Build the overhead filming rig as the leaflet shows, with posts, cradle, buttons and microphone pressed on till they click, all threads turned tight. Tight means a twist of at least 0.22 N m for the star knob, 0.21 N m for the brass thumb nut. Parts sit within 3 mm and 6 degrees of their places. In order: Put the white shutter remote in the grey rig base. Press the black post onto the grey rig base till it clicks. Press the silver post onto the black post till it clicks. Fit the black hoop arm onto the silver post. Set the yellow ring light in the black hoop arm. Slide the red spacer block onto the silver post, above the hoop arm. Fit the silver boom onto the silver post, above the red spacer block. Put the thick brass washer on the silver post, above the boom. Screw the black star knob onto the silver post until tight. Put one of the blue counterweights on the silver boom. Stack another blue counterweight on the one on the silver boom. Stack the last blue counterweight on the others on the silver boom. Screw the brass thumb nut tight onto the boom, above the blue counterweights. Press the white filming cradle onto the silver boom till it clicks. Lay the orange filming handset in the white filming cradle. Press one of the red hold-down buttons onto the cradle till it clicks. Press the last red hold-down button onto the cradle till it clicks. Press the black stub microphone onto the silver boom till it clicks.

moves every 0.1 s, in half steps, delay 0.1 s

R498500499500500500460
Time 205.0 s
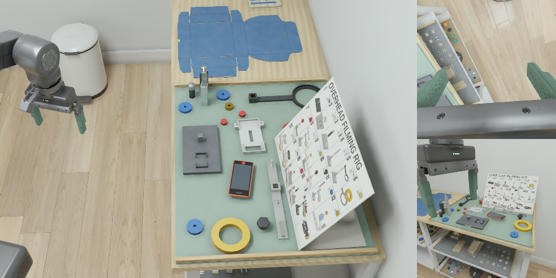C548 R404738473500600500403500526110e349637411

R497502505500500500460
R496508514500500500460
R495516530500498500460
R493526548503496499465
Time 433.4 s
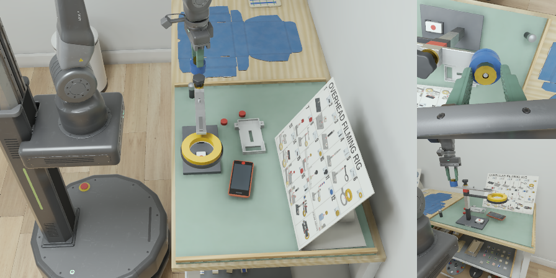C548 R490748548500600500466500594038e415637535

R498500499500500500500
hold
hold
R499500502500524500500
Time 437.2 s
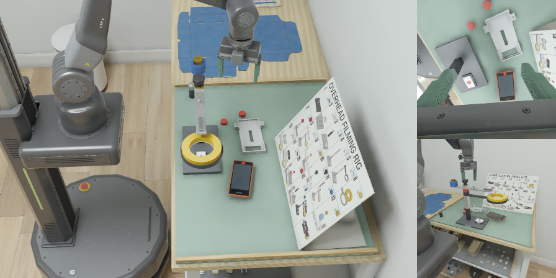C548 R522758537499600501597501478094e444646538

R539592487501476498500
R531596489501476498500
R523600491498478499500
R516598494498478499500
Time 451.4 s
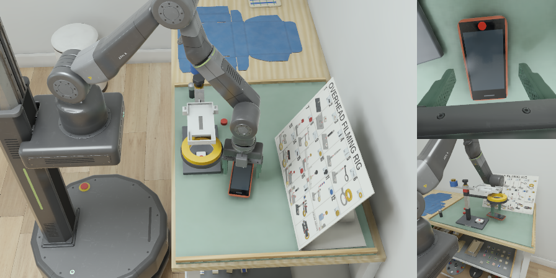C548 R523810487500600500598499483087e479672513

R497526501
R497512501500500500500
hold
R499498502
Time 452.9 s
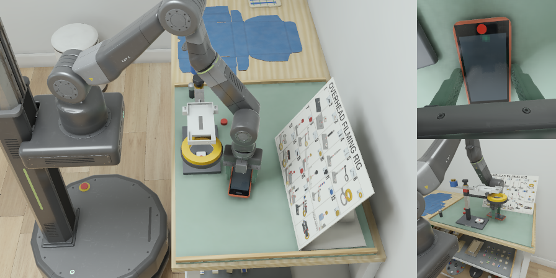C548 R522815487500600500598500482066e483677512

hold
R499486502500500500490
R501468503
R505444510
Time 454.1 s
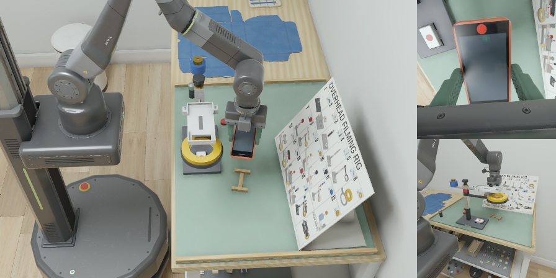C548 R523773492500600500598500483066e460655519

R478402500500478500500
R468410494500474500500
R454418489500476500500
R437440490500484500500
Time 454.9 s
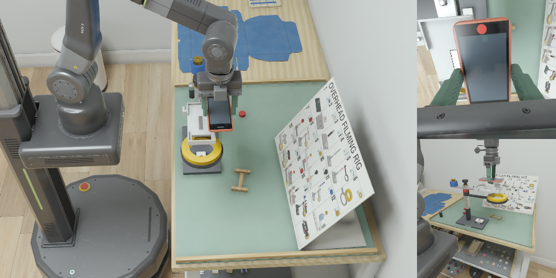C548 R504745490501600500600499504066e431641523

hold
hold
hold
R487500501
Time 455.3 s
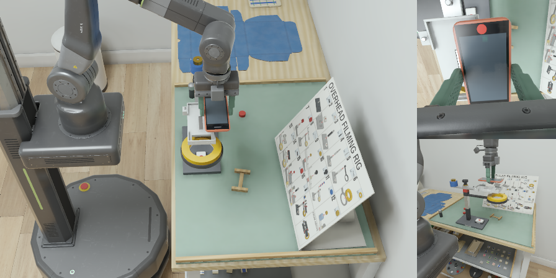C548 R503745490500600500600500504066e430640523

R473502501
R455510499
R446516498500502500500
R461522498
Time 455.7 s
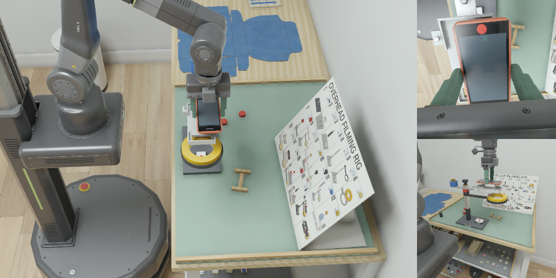C548 R496747490500600500600500503066e426640523

R480522501
R494514501
hold
hold
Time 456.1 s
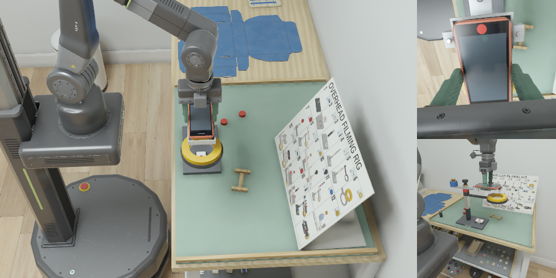C548 R492751490500600500600500503066e424639523

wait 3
R499502502500498500500
R499506502
R497508501
R498508499
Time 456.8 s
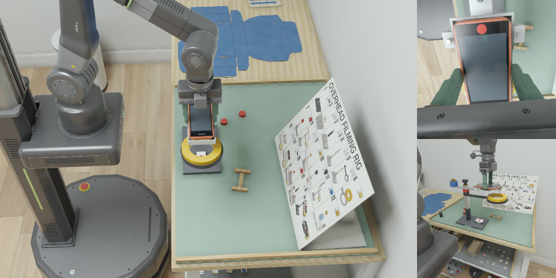C548 R492752490500600500600500503066e425639523

R500508500
R499506502
hold
R497500501
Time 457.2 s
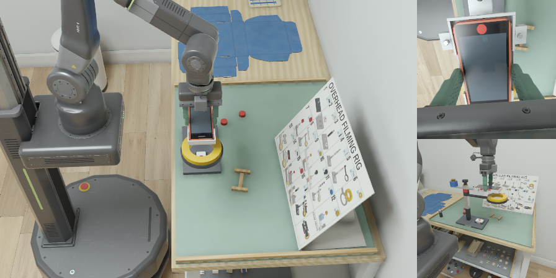C548 R492754490500600500600500503066e426640523

hold
hold
R499500502500500500517
hold
hold
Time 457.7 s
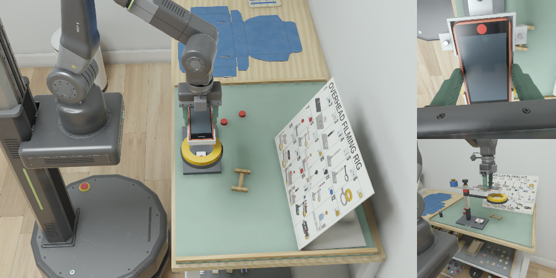C548 R492754490500600500600500503066e426640523

hold
R499498502
R497488501
R502476504500500500461
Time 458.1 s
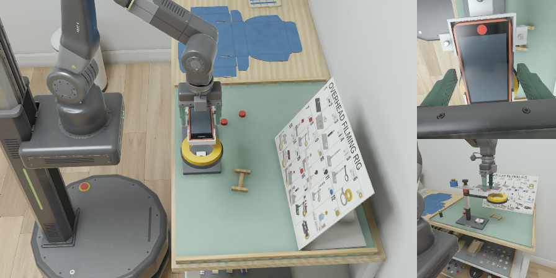C548 R492754490500600500600500503083e426640523

R521476526500502500500
R541480551498504499500
R554484567497508501500
R561488575494512501500
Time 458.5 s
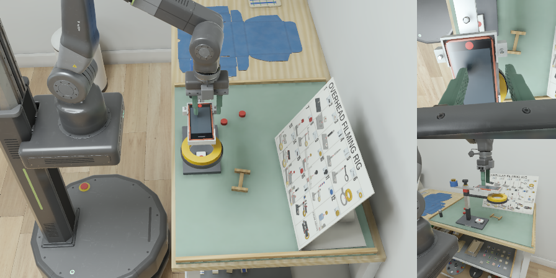C548 R499749497500600499600500501044e426639525

R561496578493514500500
R557506578494518498500
R543530573494520498500
R528554571494520501500
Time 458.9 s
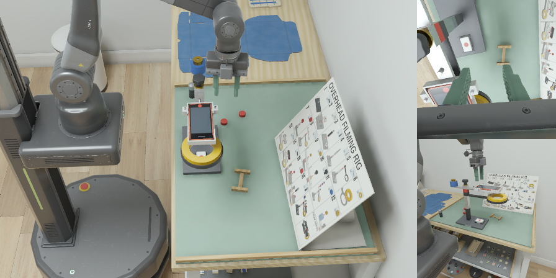C548 R512749514499600494599500489044e434642530

R515570565494518501500
R508578558493518500500
R501582553493518500500
R497584553494518501500
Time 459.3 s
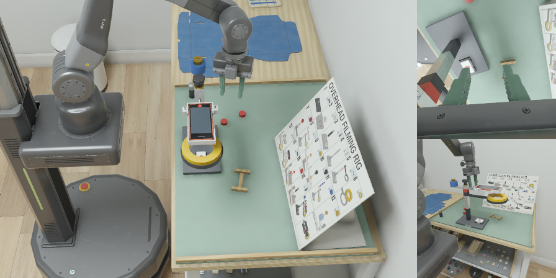C548 R515766528497599488597500474044e445647537

R492586549494520501500
R489586546494520501500
R488586544494518501500
R486586543494516501500
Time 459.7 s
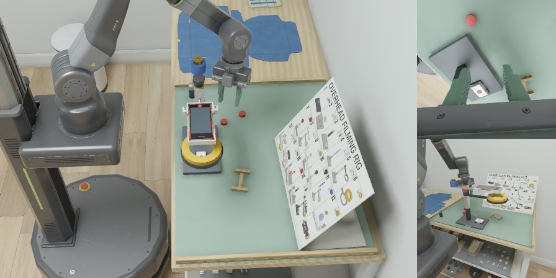C548 R514785539493599484592500460044e458655546

R484580540497510501500
R484570535499506502500
R489548524500504500500
R493530514
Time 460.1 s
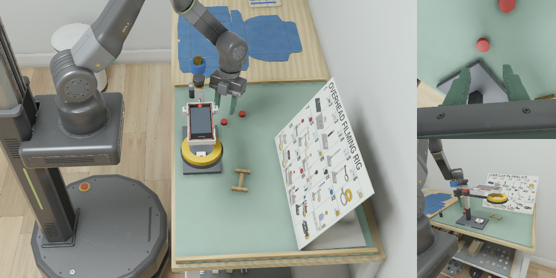C548 R511802548490598482589500454044e468665556

hold
R497502501
hold
hold
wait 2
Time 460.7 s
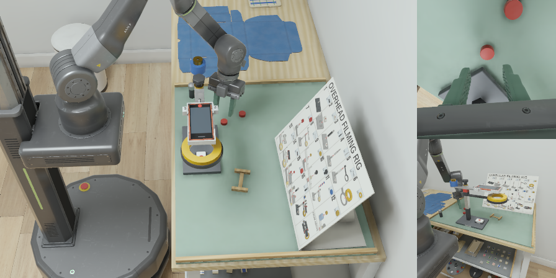C548 R510805549491598482588500453044e470667558

R499498497
hold
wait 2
R499512497
R499526497
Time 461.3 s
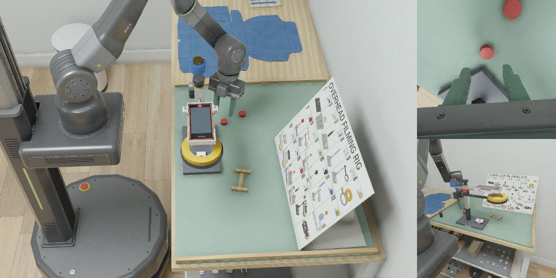C548 R511805549491598482588500453044e470667558

R499540497
R498548499
R498542499
R498528499
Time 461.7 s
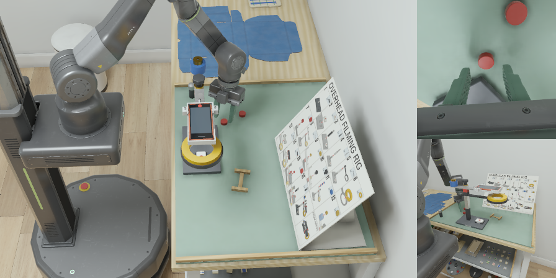C548 R511813548490598482588500453044e475673560

R498512499
hold
R498498499
hold
R498500499500500500460
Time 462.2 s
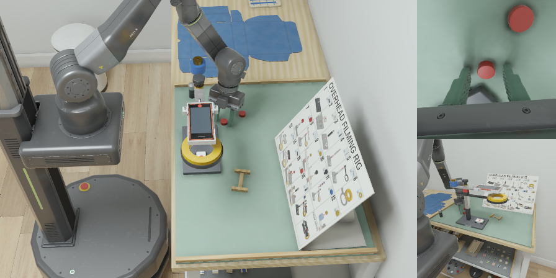C548 R511817548491598482588500453044e478676561

R498500499500500500460
R498498499500500500460
hold
R498498499500500500467
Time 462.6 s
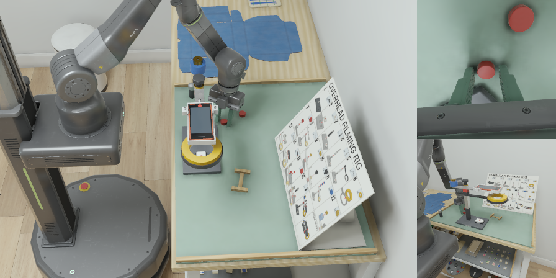C548 R511817548491598482588500453024e478676561

hold
hold
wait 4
R498486499
R498468499
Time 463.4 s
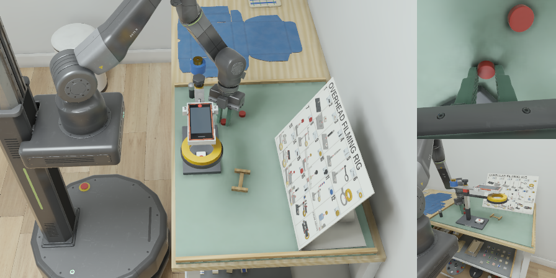C548 R511817548490598482588500453023e478676561

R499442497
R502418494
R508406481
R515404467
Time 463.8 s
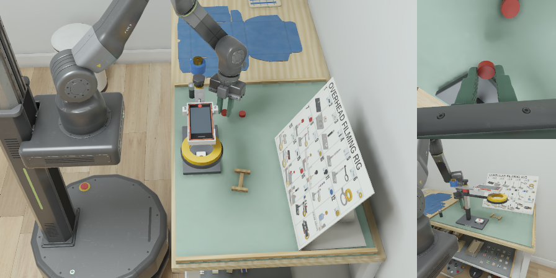C548 R511802547491598482588500453023e471667557

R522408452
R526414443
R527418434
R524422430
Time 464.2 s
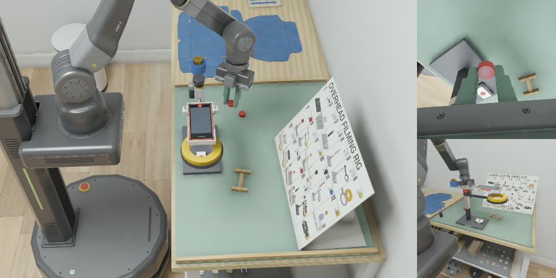C548 R516783536491598483588500453022e461657548

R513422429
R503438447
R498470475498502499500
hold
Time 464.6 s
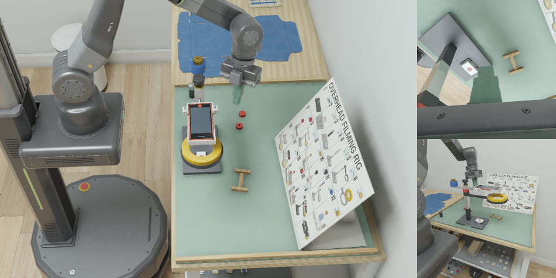C548 R519768524491598483588500453000e455651539

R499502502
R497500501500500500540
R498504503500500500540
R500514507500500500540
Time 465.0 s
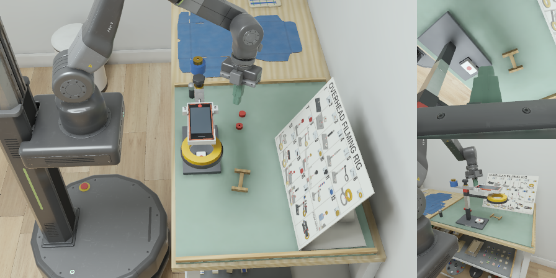C548 R519768524491598482588500452000e454651538

R502534518500500500540
R506552528
R506566538
R508576543
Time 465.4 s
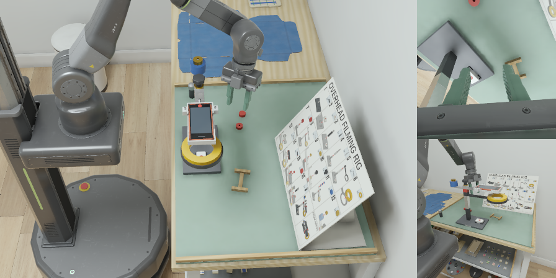C548 R520778528490598482588500452044e459655541

R508580543
R508580543
R507572540501498498500
R509564534
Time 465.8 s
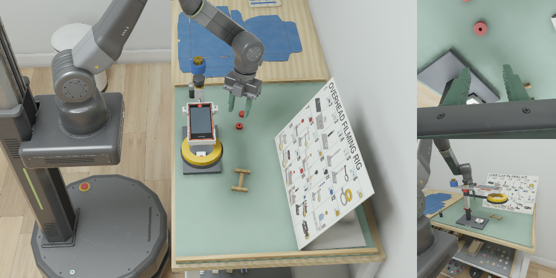C548 R522795538490598482588500453044e470664548

R505546525
R502528516
R500512507
hold
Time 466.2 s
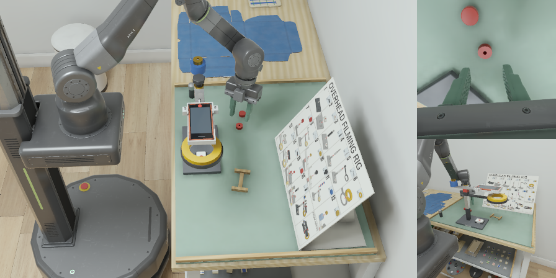C548 R524805543491598482588500453044e476671553

hold
R497510498
R497526498
R497540498
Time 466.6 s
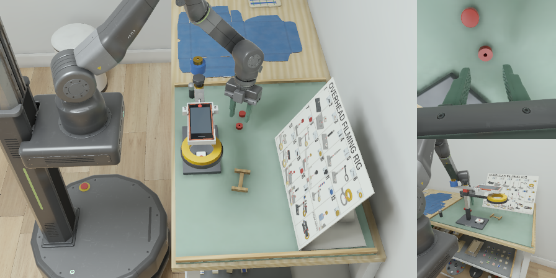C548 R524807543491598482588500453044e477672554

R497546498
R497540498500500500500
R498528499
R498514499
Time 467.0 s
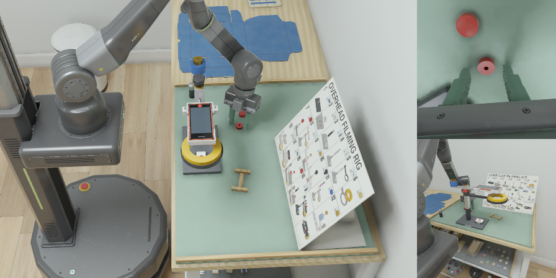C548 R523816543491598482588500453044e482678555

hold
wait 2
R498500499500500500460
R498500499500500500460
R500498500500500500460
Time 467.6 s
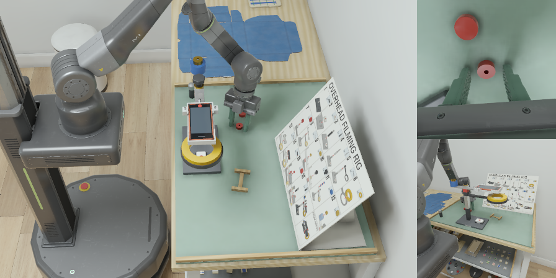C548 R523817543491598482588500453044e483680556

hold
R497498501
R497498501500500500475
hold
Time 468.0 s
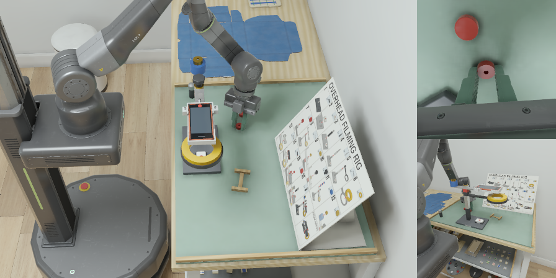C548 R523817543491598482588500453022e483680556

hold
R498500499
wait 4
R498486499
R498470499
R498444499
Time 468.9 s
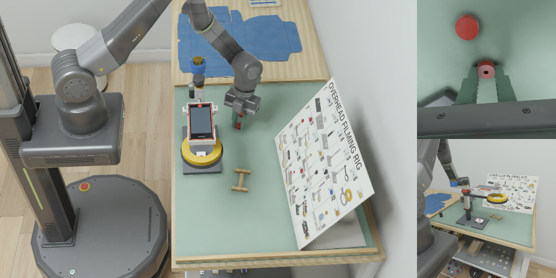C548 R523816543490598482588500453022e482679555

R498422496
R495406492
R493398488
R490398482
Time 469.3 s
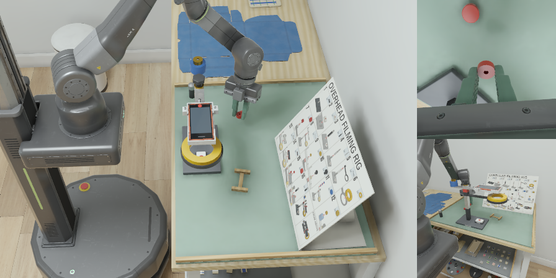C548 R523800542491598482588500453022e474669552

R486400474
R481402466
R479404460
R476410453
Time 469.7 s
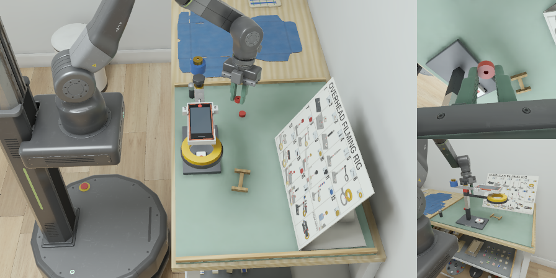C548 R520778537491598483588500453022e460656546

R472414448
R467420440
R464428434
R462438427
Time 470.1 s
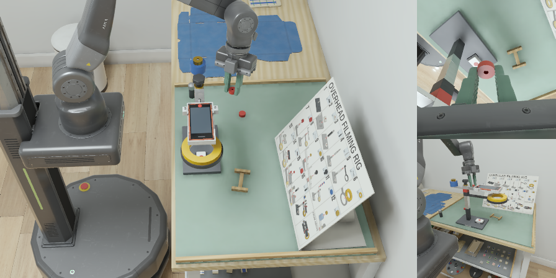C548 R514759526491598483588500453022e446647538

R459446423
R459456423
R462466430499502502500
R473478449
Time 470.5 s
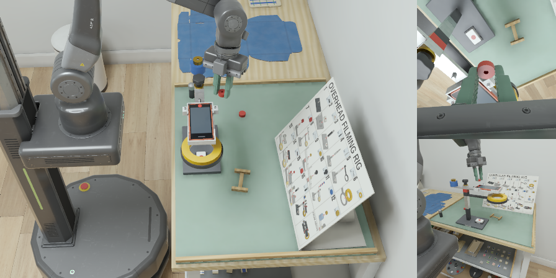C548 R506747509491598483588500453022e434642531

R484488470
R492494487
hold
R498500499
